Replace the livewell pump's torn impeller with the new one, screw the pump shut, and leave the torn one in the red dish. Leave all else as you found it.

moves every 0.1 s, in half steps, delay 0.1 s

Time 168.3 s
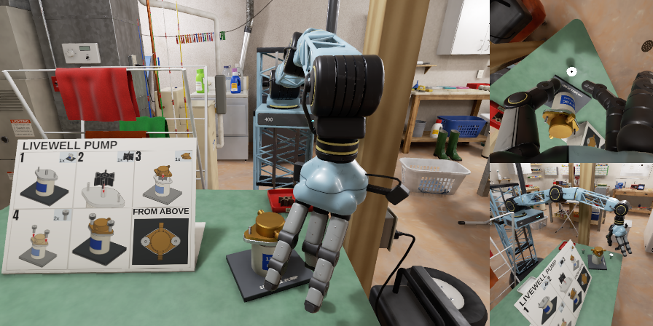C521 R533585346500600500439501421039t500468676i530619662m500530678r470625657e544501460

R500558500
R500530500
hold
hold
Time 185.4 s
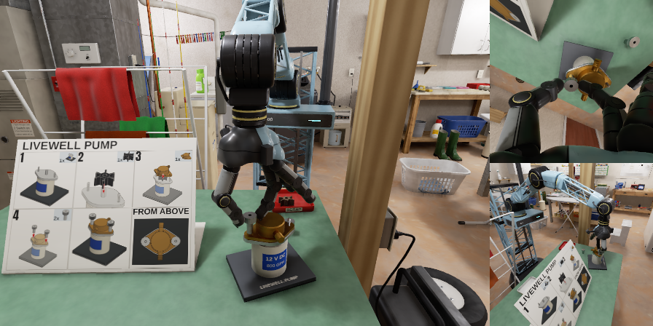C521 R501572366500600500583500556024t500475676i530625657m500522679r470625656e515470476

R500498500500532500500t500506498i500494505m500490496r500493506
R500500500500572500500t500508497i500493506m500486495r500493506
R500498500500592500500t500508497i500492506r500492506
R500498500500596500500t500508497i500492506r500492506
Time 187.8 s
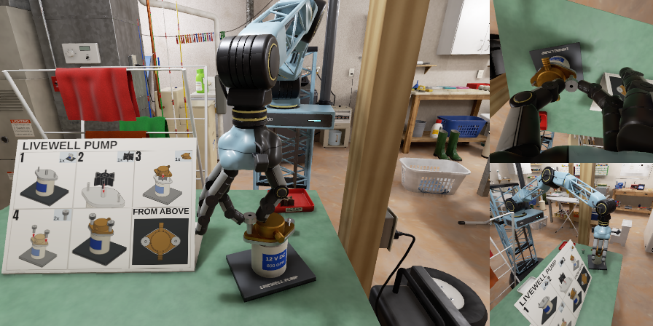C521 R501572366500600499400500495021t500477675i530595677m500521678r470595676e540472471

R502498499502532499500t500499500m500500499
R502500499500510500500m500500499
R501500502t500498500m500500499
hold
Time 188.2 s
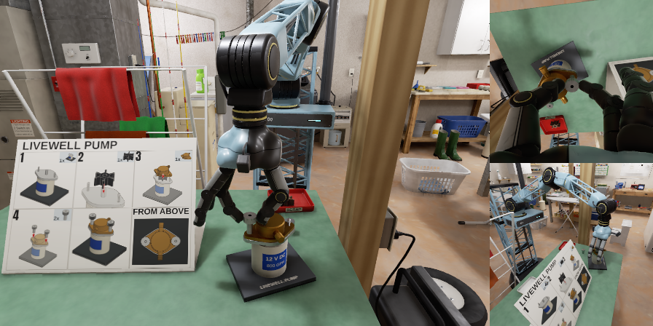C521 R501572366500600500401500517024t500476676i530595677m500524678r470595676e542473470

Rt500496500m500501500
Rt500497500m500502500
R500498500500480500500
R500498500500444500500
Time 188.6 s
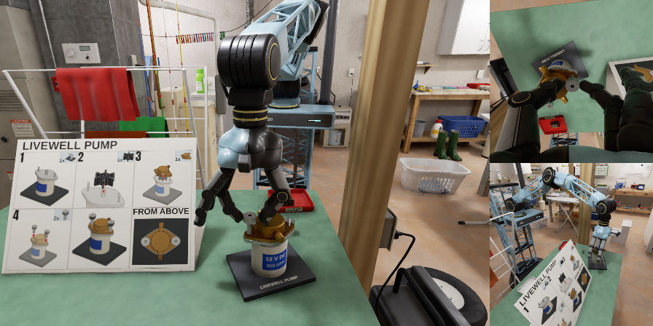C521 R501572366500600500401500512030t500473676i530595677m500526678r470595676e542473470

R498500501500416500500e486496503
R498500501500406500500
R500500500500406500500i500511494m500501500r500511494
R500498500500406500500t500499500i500517491r500519489
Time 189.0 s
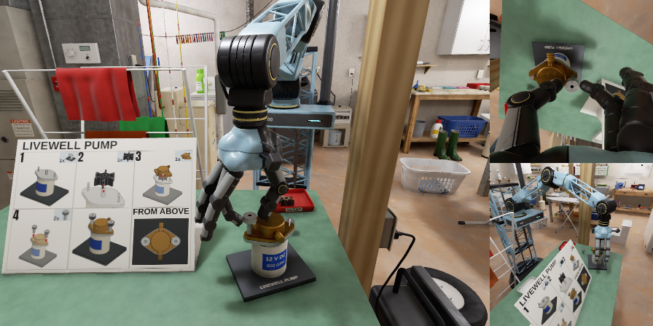C521 R501572366500600500409500459030t500472676i530595676m500526678r470595676e539472471

R498500501500406500500i500517490r500520488
R500500500500406500500i500516489r500518488
R498500501500406500500i500513490r500512491
R498500501500406500500i500510492r500508494
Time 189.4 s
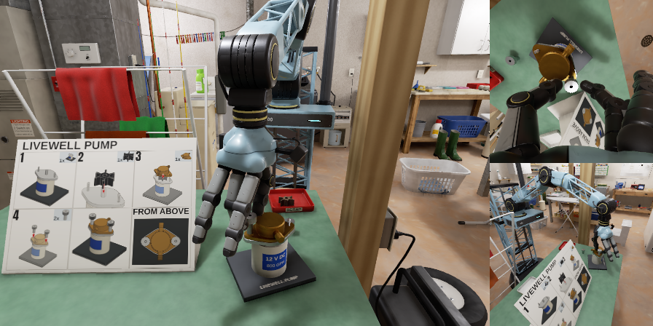C521 R501572366500600500454500411032t500472676i530616664m500527678r470619662e534471472

R501500502500408500500i500506495
R500498500498408501500r500502498
R500498500498406501500
R498498501500406500500i500501499
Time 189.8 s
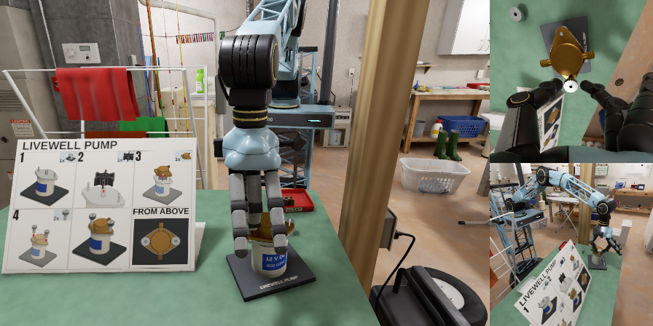C521 R501572366500600500528500404032t500472676i530624658m500527678r470624657e528469474

R500502500502406499500
R500500500500406500500
R500500500500406500500
R499498503500406500500
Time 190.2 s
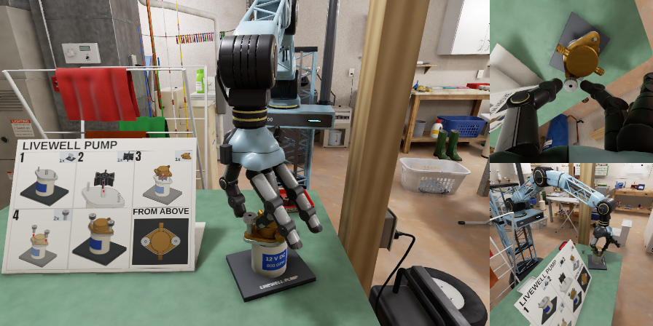C521 R501572366500600500582500443032t500472676i530624657m500527678r470624657e523469475

R500502500500408500500
R500500500500408500500e484500504
R500500500500406500500
R500500500500406500500t500503500m500496500
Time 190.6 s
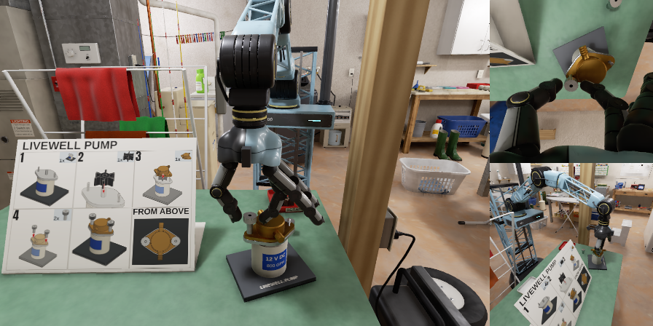C521 R501572366500600500600500498032t500472676i530625657m500527678r470625657e519469475

R498500501500406500500t500505500m500495500
R500498500500420500500m500495500
R500498500498450501500t500501500m500499500
R500500500500496500500t500503499i500498502m500494498r500498502
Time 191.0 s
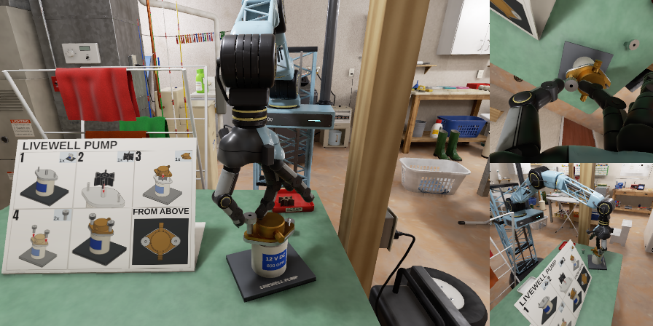C521 R501572366500600500582500557025t500475676i530625657m500523678r470625657e515470476

R500500500500548500500t500506498i500493506m500489496r500494505
R500500500500582500500t500509497i500493506m500486495r500493506
R500498500500594500500i500492506m500488496r500492506
R500498500500594500500i500492506m500488496r500492506
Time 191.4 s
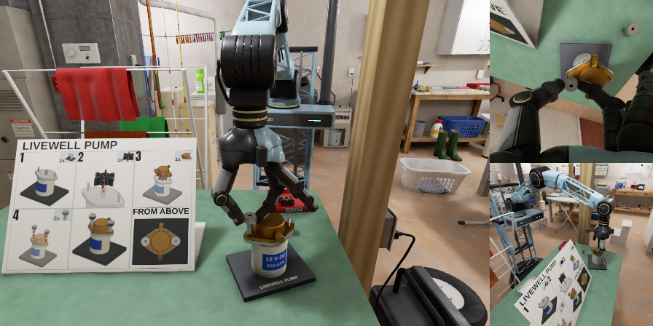C521 R501572366500600500599500515021t500476675i530617663m500520677r470618663e518469475

R500498500500594500500i500492506r500492506
R500498500500594500500i500492505r500492505
R500498500500594500500i500492505r500492505
R500498500500594500500i500492505r500492505
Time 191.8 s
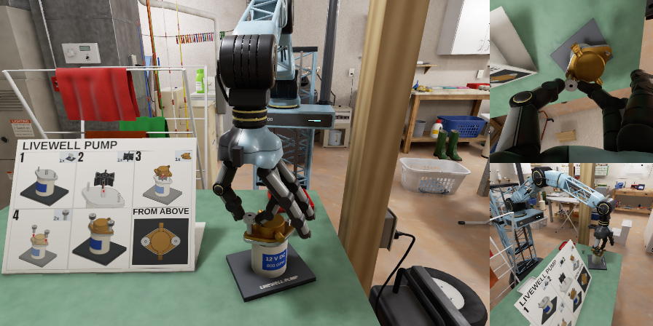C521 R501572366500600500586500450021t500476675i530607670m500520677r470608669e522469474

R501498502500594500500i500492505r500492505
R501498502500594500500i500493504r500492504
R500498500500594500500
R500498500500594500500r500495502e528504493
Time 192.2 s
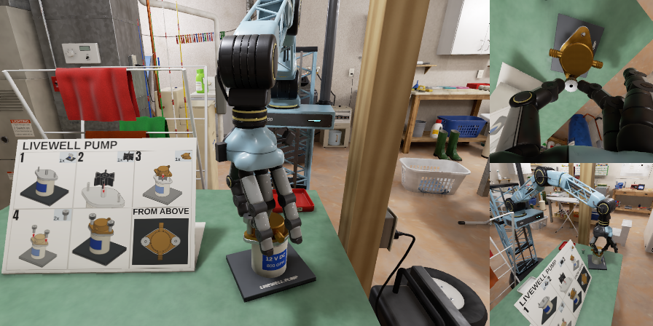C521 R501572366500600500544500410021t500476675i530600675m500521677r470599674e526469474

R500498500499594498500
R503498501499594498500
R501498502500594500500
R502498499500594500500
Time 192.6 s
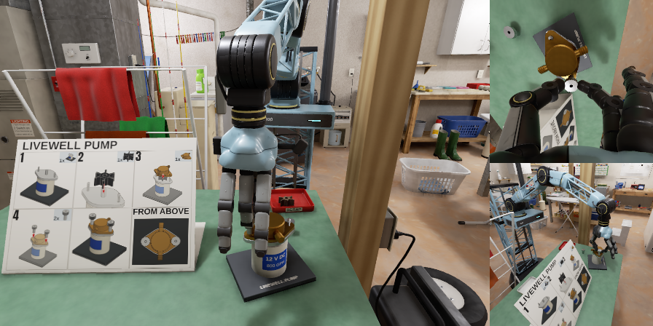C521 R501572366500600500478500403021t500476675i530599675m500521678r470596676e531470473

R502498499500594500500
R501498502500594500500
R503498501500594500500
R503498501500594500500
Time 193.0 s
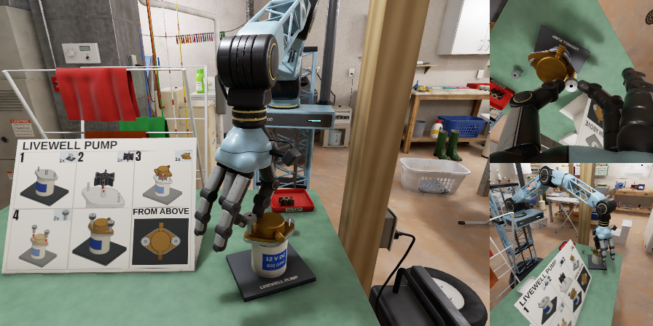C521 R501572366500600500422500438021t500477675i530599675m500521678r470596676e536471472

R502498499499594498500e527512492
R502500499501594497500
R503498501502582499500t500505499i500499500m500493498
R502498499500552500500t500501500i500499500m500498500
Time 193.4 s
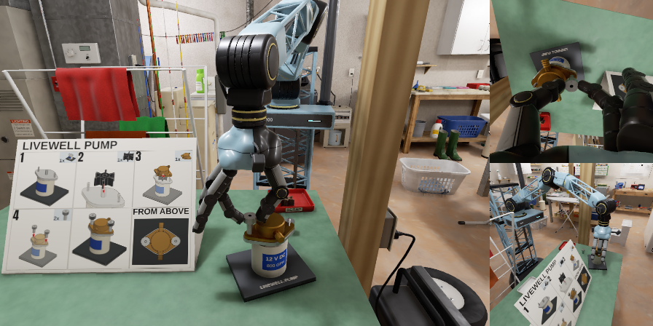C521 R501572366500600500400500506021t500477675i530598675m500521678r470596676e542473470

R502498499500524500500t500499500i500501500m500500499
Rt500499500i500501500m500500499
Rt500498500m500500499
Rt500498500
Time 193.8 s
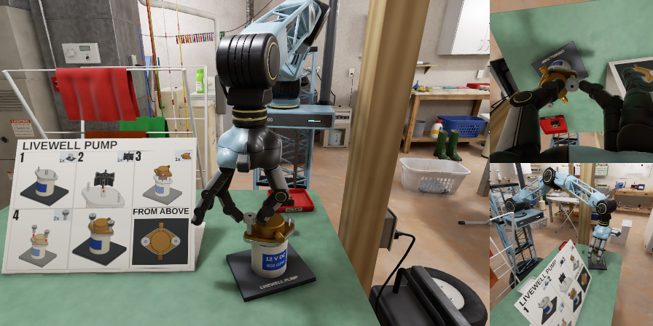C521 R501572365500600500401500517025t500476676i530599675m500524678r470596676e542474470

R501500502t500497500m500502500
hold
R500500500500474500500
R498500501498438501500t500499500i500503498m500501500r500504498
R498500501498412501500t500499500i500510494r500511494
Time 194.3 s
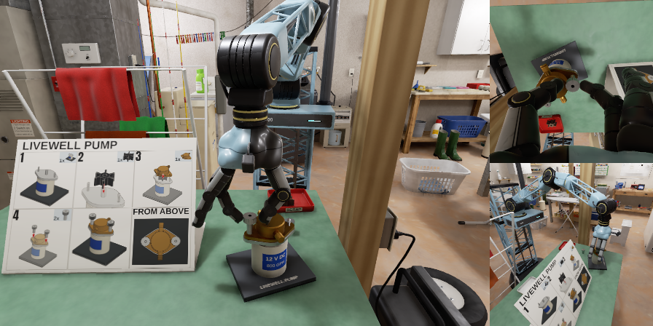C521 R501572366500600500400500497030t500473676i530599675m500526678r470596675e541473470

R498498501500406500500t500499500i500511493r500513493
R500498500500406500500t500499500i500515490r500515491
R500500500500406500500t500499500i500514490r500513491
R499500503500406500500t500499500i500512491r500512491
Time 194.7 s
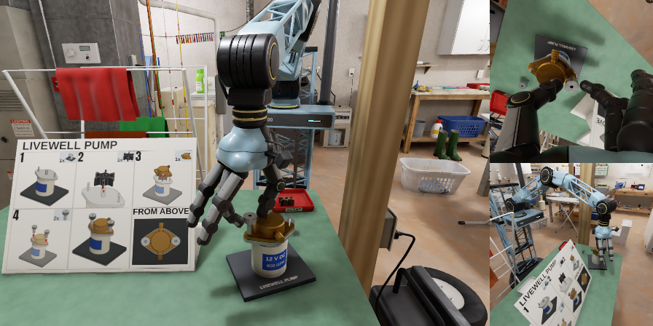C521 R501572366500600500424500435031t500472676i530615664m500526678r470613666e536471472

R498498501500406500500i500508493r500510493
R498500501498406501500i500505496
R500498500498406501500r500504497
R500498500501406502500i500502499
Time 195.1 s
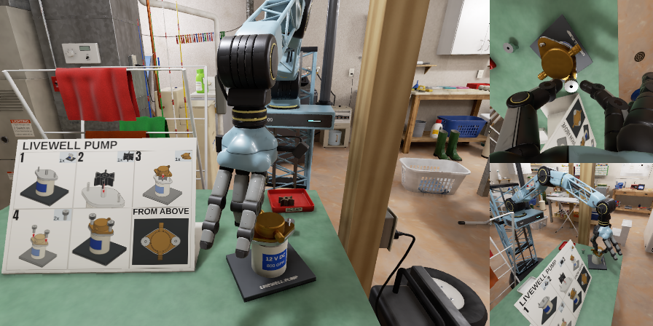C521 R501572366500600500473500404032t500471676i530624658m500526678r470623658e532470473

R500500500501406502500e483500503
R498502501500406500500
R498500501500406500500i500501499
R498498501500406500500
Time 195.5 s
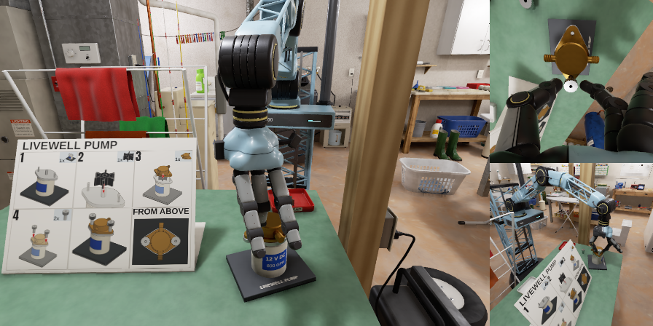C521 R501572366500600500539500408032t500471676i530623658m500526678r470625657e528469474

R500500500500408500500
R500500500500408500500
R498500501500406500500
R500500500500406500500
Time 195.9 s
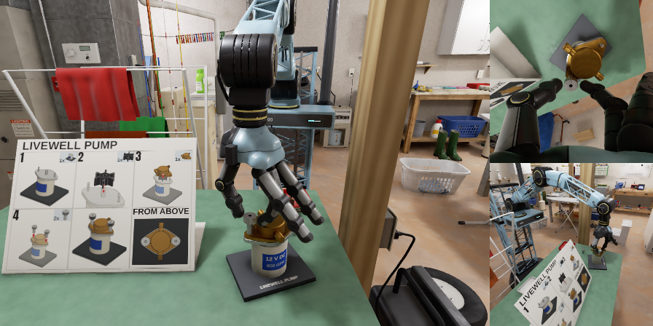C521 R501572366500600500588500452032t500471676i530623658m500526678r470625657e523469475

R500500500500406500500
R500500500500406500500
R498500501500406500500t500504500m500496500
R500500500500408500500t500505500m500495500
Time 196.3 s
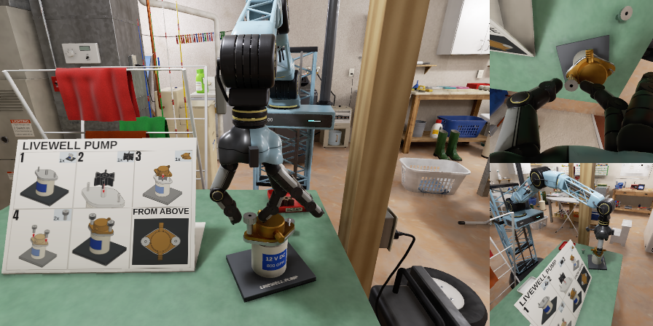C521 R501572366500600500596500527030t500472676i530623658m500526678r470625657e516470476

R500498500500428500500
R502500499500458500500t500501500i500501499m500498500
R500500500500506500500t500503499i500499500m500494498r500498501
R501500502500554500500t500507498i500496503m500489496r500494505
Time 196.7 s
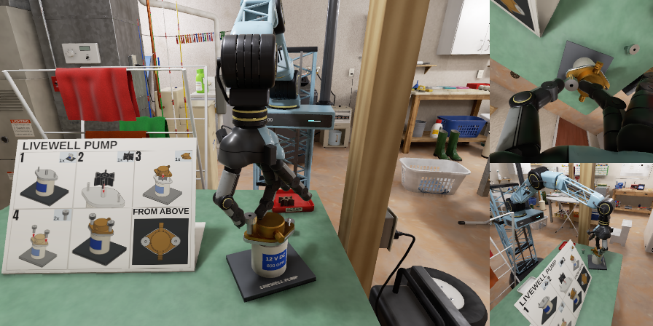C521 R501572366500600500582500558025t500475676i530623659m500523678r470624657e514470476

R500500500500586500500t500508497i500493506m500487495r500493506e528494496
R500498500500594500500i500494505r500492506
R500498500500594500500t500508497i500495504m500488496r500492506
R500498500500594500500i500495503r500492506
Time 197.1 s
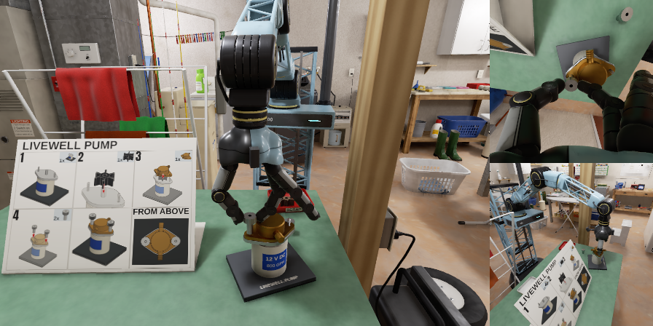C521 R501572366500600501600500503021t500476675i530614666m500521677r470615664e518470475

R500498500500594500500i500496503r500492505
R500498500500594500500r500492505
R501498502500594500500i500501499r500492505
R501498502500594500500r500492505
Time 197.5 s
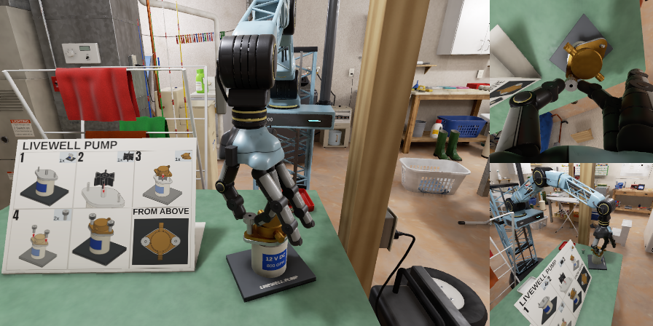C521 R501572366500600500575500433021t500476675i530607671m500521677r470605671e524469474

R500498500500594500500
R500498500500594500500
R502498499500594500500
R503498501500594500500
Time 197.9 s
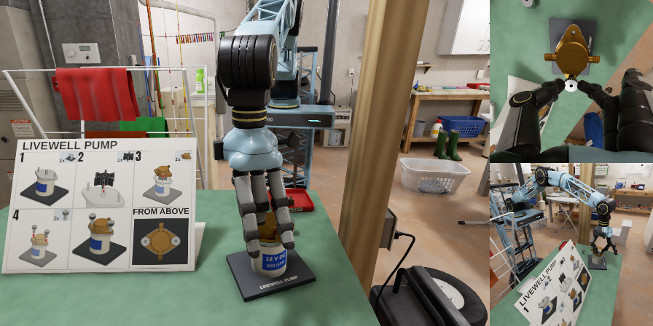C521 R501572366500600500525500403021t500476675i530603673m500521677r470599675e527469474

R503498501500594500500e531504494
R502498499500594500500
R502498499500594500500
R500498500500594500500
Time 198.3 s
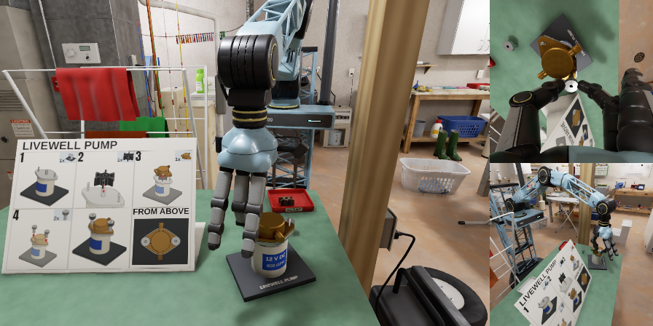C521 R501572366500600500451500413021t500476675i530603674m500521677r470599675e534471472

R501498502499594498500
R503498501499594498500
R503498501500594500500
R502498499502594499500
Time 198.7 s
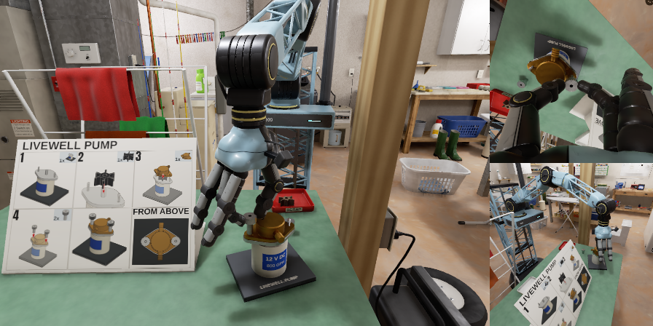C521 R501572366500600500407500462021t500477675i530603674m500521678r470599675e539472471

R502498499502594499500
R503498501500578500500t500503499i500503498m500493498
R503498501500546500500t500499500i500501500m500499500
R503498501500520500500m500500499
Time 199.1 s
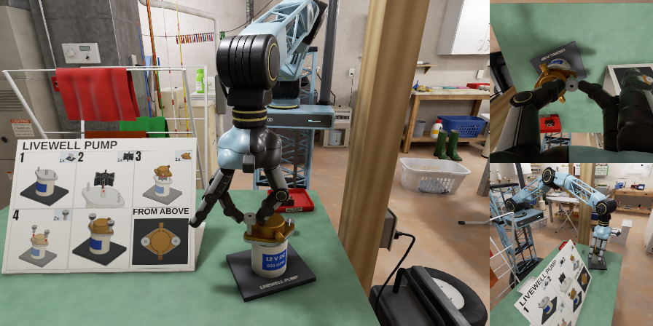C521 R501572366500600500401500515023t500477675i530602674m500523678r470599675e542473470

R500500500t500498500m500499499
Rt500498500i500500501m500500499
Rt500498500r500502499
Rt500497500i500502499m500502500r500503498
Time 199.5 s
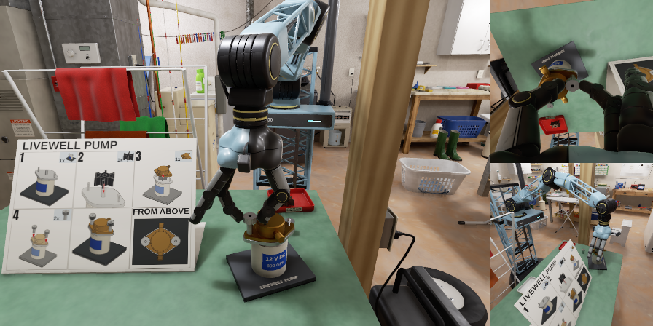C521 R501572366500600500401500517026t500475675i530603673m500525678r470599675e542473470

R498500501500480500500
R498500501500444500500i500503498e492496502
R498500501500416500500i500503498r500503499
R500498500500406500500t500499500i500508494r500512492
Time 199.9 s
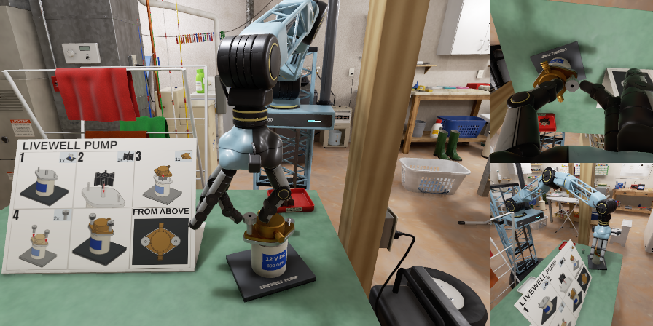C521 R501572366500600500400500492030t500473675i530604673m500526678r470602673e541473470

R500498500498406501500t500499501i500515489r500514491
R500500500498406501500t500499501i500513491r500515489
R499500503500406500500r500512491
R498500501500406500500t500499500i500511491
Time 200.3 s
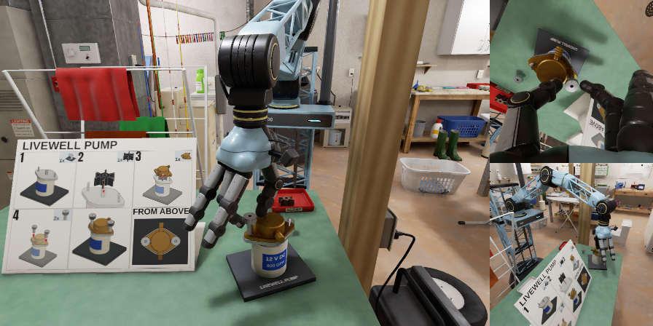C521 R501572366500600500433500425031t500472676i530616665m500526678r470620662e536470472

R498498501500406500500i500506495r500505496
R500498500500406500500i500506494
R500498500500406500500
R500500500500406500500r500502498
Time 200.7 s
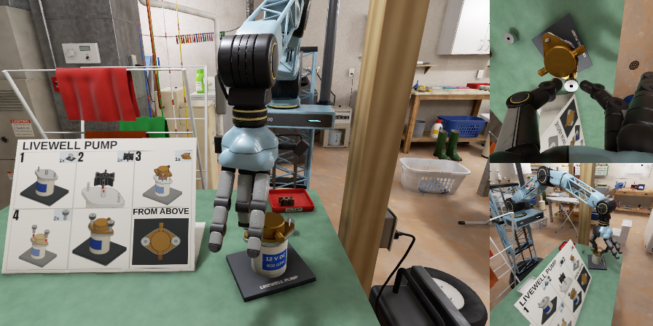C521 R501572366500600500495500400032t500471676i530623658m500526678r470623659e530469473

R498500501500406500500e483500503
R500500500500406500500
R500500500500406500500
R498500501500406500500
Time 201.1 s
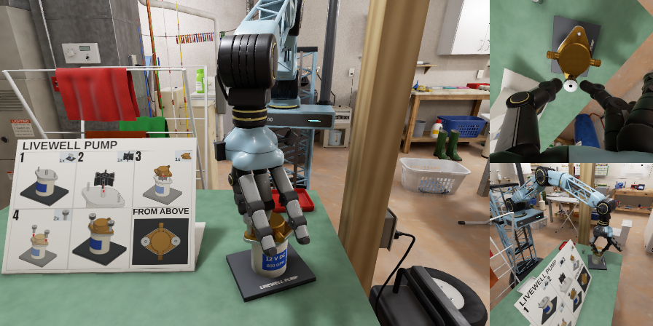C521 R501572366500600500558500419032t500471676i530624657m500526678r470623659e526469474

R498500501500408500500
R500500500498408501500
R500500500498406501500
R498500501500406500500
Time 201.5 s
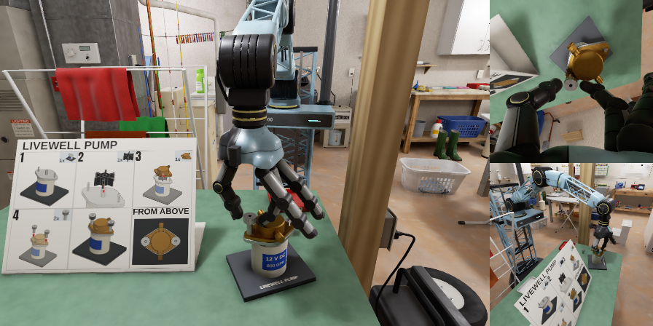C521 R501572366500600500594500465032t500471676i530624657m500526678r470623659e522469475

R500500500501406502500
R500500500501406502500t500503500m500497500r500502498
R501498502500406500500t500505500m500495500
R498500501500422500500
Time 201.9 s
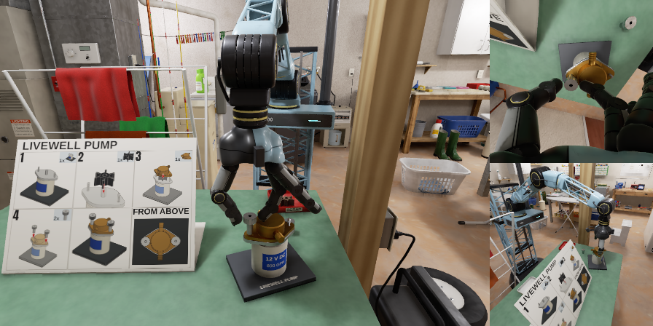C521 R501572366499600500595500531029t500472676i530624657m500525678r470623659e517470476

R497502499500452500500t500505500m500496500
R502500499500496500500t500502499i500499501m500496499r500502498
R500498500499546498500t500504498i500497503m500491497r500499501
R500500500500580500500t500507497i500494505m500487495r500494505
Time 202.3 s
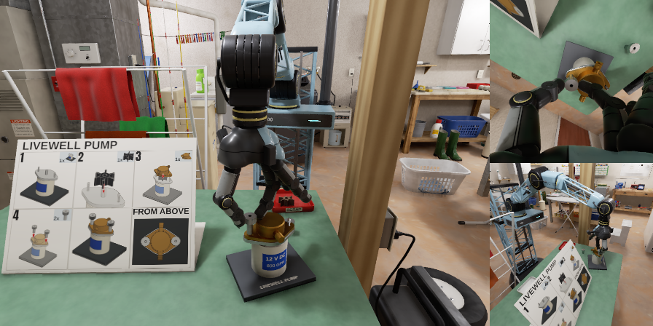C521 R501572366500600500585500552024t500475676i530624657m500522678r470622660e515470476

R500500500500594500500i500492506r500492507
R502498499500594500500t500507498i500492506m500487496r500491507
R500498500500594500500i500492506m500488496r500492505
R500498500500594500500i500492505r500495503
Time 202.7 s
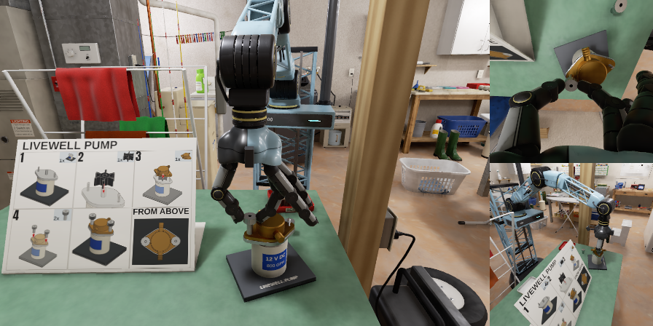C521 R501572366500600500599500490021t500476675i530615664m500521677r470612667e519469475

R500498500500594500500i500492505r500498501
R500498500500594500500i500492505
R500500500500594500500i500493504
R500498500500594500500t500508498i500493504r500504497e531500494
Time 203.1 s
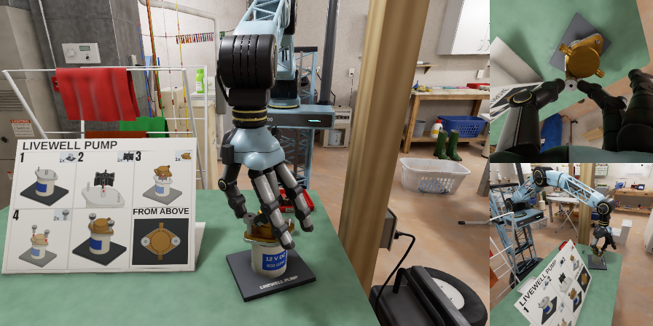C521 R501572366500600500565500424021t500476675i530604671m500520677r470603673e525469474

R500498500500594500500i500493504
R500500500500594500500
R500498500500594500500i500494503m500489496
R500498500499594498500
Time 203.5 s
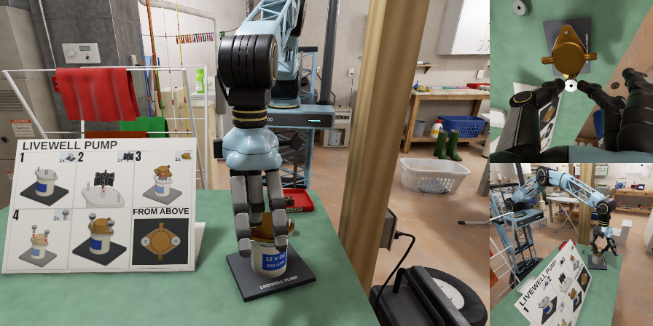C521 R501572366500600500511500401021t500476675i530598674m500520677r470602674e529469473

R500500500499594498500
R501498502500594500500
R503498501500594500500
R502498499500594500500
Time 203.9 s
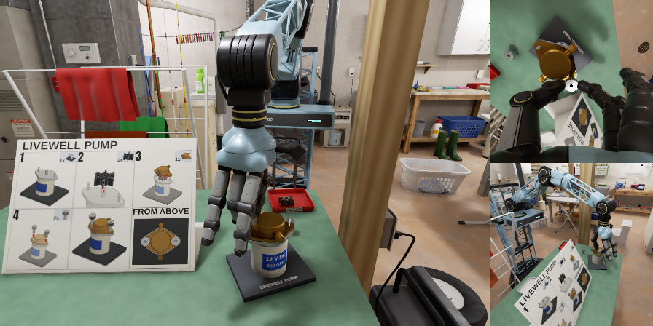C521 R501572366500600500440500420021t500477675i530595676m500521678r470602674e535470472

R502498499500594500500
R502500499500594500500
R503500501500594500500e528510493
R501500502499594498500
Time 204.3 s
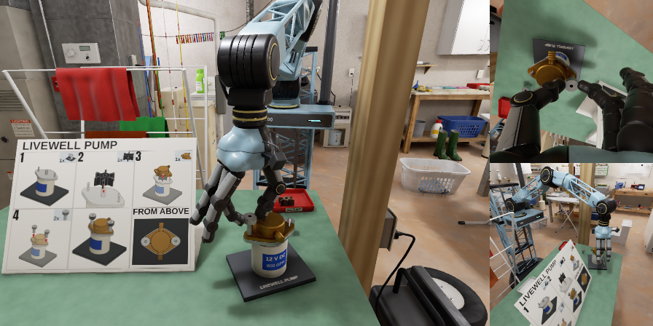C521 R501572366500600500403500475021t500477675i530595676m500521678r470602674e540472471

R502500499500582500500t500504499m500492498r500504498
R500498500500552500500t500501500m500498500r500501500
R502500499500524500500t500499500m500500499
Rt500499500m500500499
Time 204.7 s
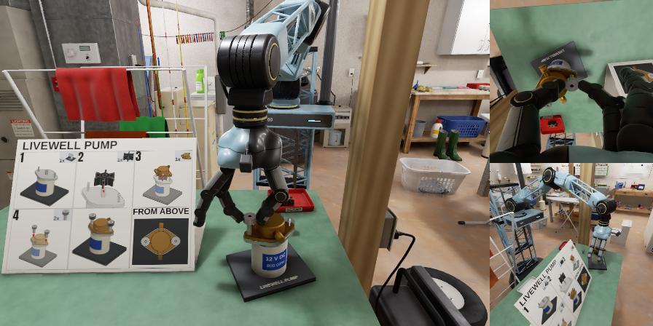C521 R501572366500600500401500515022t500477676i530595676m500522678r470603674e542473470

R500500500500502500500t500498500m500500499
Rm500500499
Rt500496500i500505498m500503500r500506497
hold
R501500502500476500500
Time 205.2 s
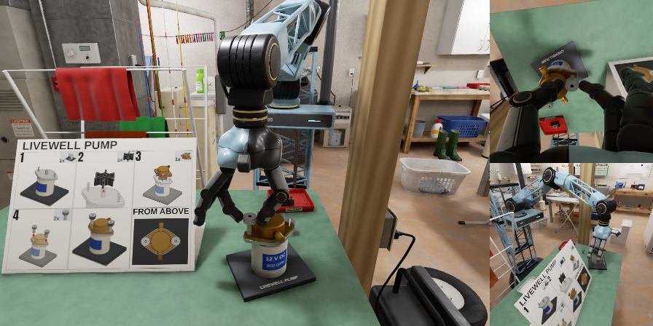C521 R501572366500600500401500517028t500474676i530597675m500525677r470603674e543473470

R500500500500440500500t500498500i500514492r500511492
R498498501500414500500i500516490r500514490
R498498501500406500500i500518488r500514490
R499500503500406500500i500513490r500511492
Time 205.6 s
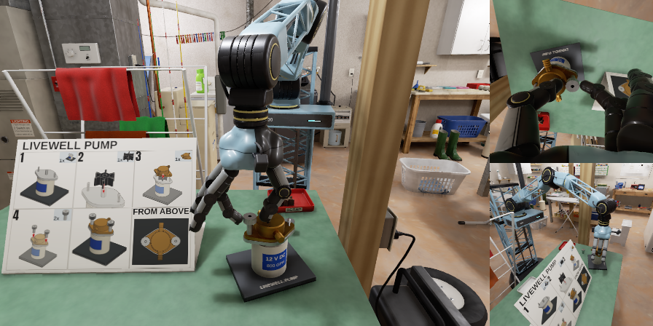C521 R501572366500600500404500474032t500472676i530612667m500526678r470615665e539472471

R500500500500406500500i500509493r500506494
R498500501500406500500i500506495r500504497
R500498500500406500500r500503497e483496503
R498498501500406500500
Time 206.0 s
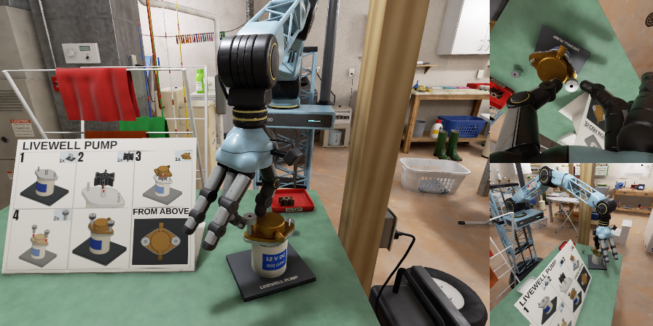C521 R501572366500600500441500419032t500471676i530623658m500526678r470622659e534470472

R500500500500406500500
R498500501500406500500
R500500500498406501500
R502498499498406501500
